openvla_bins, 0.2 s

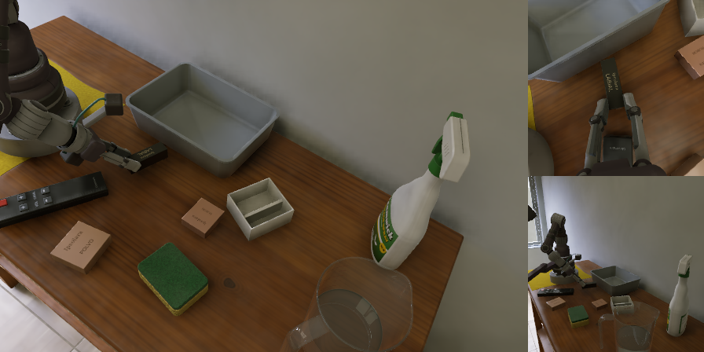R -238 -30 684, 36 23 91, 66 63 -42, 22. Camera 593, 13 -64 -76

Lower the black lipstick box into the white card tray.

132 131 124 126 128 128 49
